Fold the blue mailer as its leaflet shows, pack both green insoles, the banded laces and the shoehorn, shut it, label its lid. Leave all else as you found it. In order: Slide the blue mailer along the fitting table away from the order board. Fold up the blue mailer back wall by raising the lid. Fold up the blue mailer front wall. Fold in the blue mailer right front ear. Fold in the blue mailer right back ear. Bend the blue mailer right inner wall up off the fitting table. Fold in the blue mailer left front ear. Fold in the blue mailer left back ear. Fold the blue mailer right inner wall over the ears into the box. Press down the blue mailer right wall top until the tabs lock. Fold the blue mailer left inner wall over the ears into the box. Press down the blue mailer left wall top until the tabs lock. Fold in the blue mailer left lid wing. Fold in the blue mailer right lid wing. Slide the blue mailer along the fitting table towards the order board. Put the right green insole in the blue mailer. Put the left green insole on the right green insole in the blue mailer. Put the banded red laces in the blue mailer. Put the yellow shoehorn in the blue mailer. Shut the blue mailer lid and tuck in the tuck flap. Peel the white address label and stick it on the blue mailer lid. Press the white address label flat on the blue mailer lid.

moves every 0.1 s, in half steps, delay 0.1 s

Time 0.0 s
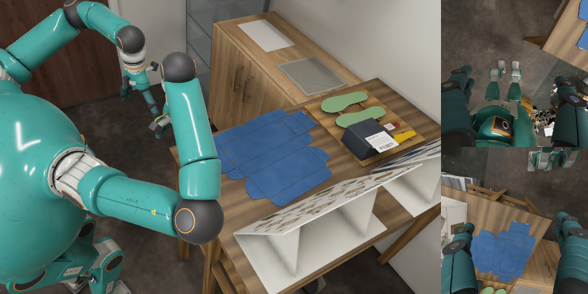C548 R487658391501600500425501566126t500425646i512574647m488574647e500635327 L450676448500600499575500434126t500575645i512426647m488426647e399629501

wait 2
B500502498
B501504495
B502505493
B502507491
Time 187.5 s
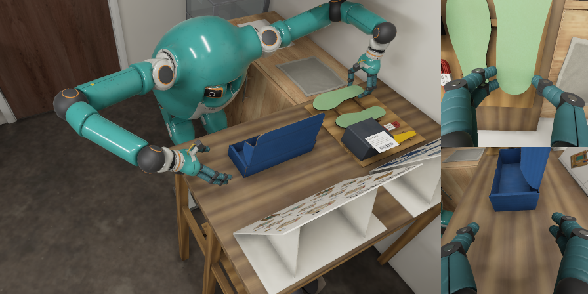C548 R511700412575553539547499412116t500433646i512566647m488566647e405662430 L646692505496600498455500589050t500535645i512466647m488470646e632649579

L407486437500498500500e529536432
L405488437e525530424
L403490441498498500500
L403494443498498500500
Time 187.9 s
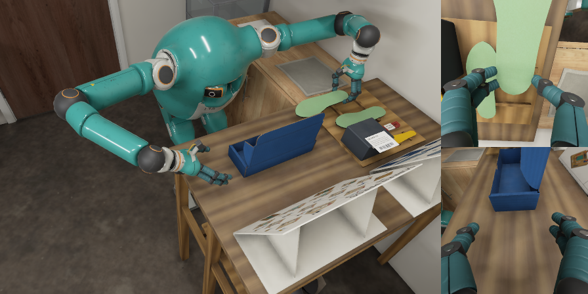C548 R511700412575553540547499412116t500433646i512566647m488566647e405662430 L626689492496600498454500589050t500535645i512466647m488470646e638656565

L401496445496500498500e507508416
L399498445496500498500e497488414
L401498445498500498500e491480412
L401500445498500498500e483476406
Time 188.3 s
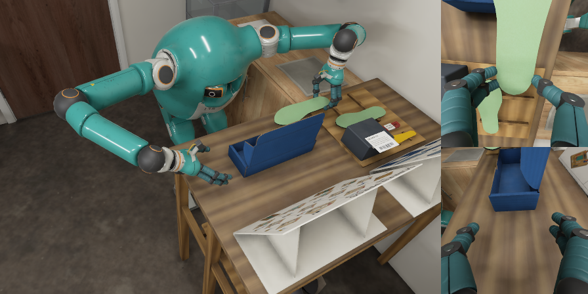C548 R511700412575553540547499412116t500433646i512566647m488566647e405662430 L605689480498600496453503588050t500535645i512466647m488470646e639657546

L401498443496500496500e475476400
L405500443496500496500e469472406
L417504431494500496500e463476408
L435506423494500496500e459482414
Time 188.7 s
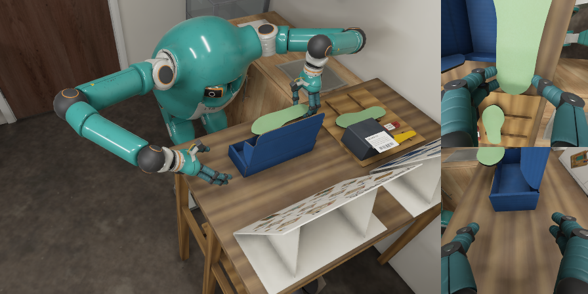C548 R511700412575553540547499412116t500433646i512566647m488566647e405662430 L585689468502600494454507588050t500535645i512466647m488470646e634652525

L455508429494500496500e465496430
L471508446494500496500
L486506470
hold
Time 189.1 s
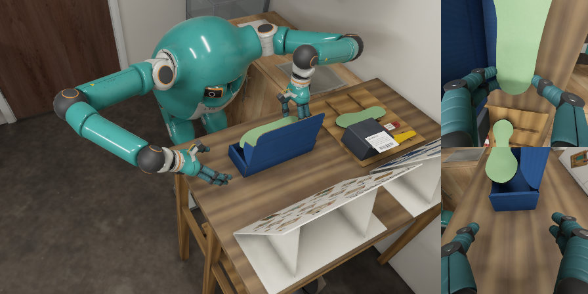C548 R511700411575553540547499412116t500433646i512566647m488566647e405662430 L576690454505599490454511588050t500535645i512466647m488470646e626650510

hold
hold
L506506488498500496500
L512512476496498492500
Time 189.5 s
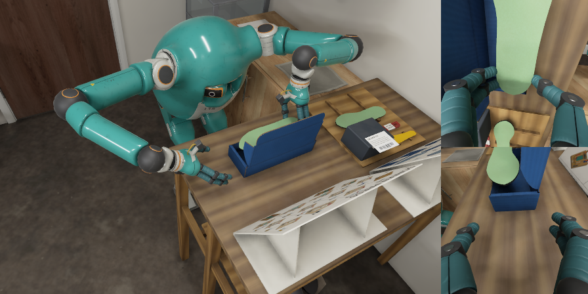C548 R511700412575553539547499412116t500433646i512566647m488566647e405662430 L576691453505599489454512588050t500535645i512466647m488470646e626650509

L514520474498498488500
L512524476500498484500
L506526484502498482500e480486478
L500524492504496482500e478476480
